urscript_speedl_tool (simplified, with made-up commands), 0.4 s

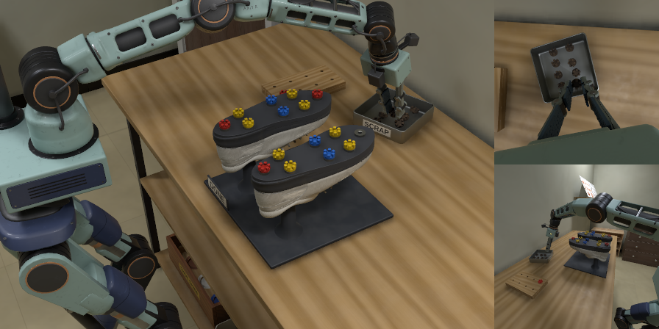R 298 967 1434, 21 94 25, 75 1 -66, 22. Base. Camera 1044, -3 62 79, 100 6 0

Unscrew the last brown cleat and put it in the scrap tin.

speedl(in_tool([-0.027, 0.002, 0.078, 0.00, 0.00, 0.00]), a=5)
rq_move(255)
set_base([0.000, 0.000, 0.000])
